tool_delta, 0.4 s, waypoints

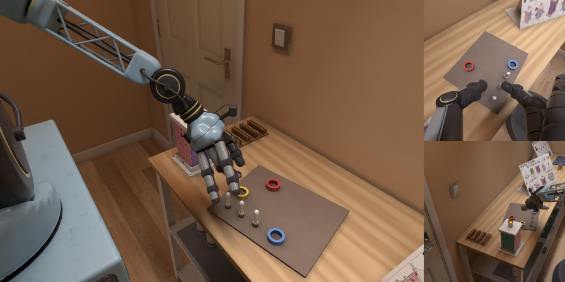R 53 488 580, 59 79 -17, -24 -3 -97, 28, tips 0 -27 176, 30 123 158, 0 25 178, -30 123 159. Base. Camera 1474, -2 57 82, 100 3 0

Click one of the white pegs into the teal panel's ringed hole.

R499555588475522524501t500499501i500502498m500501500r500502498 B500500500
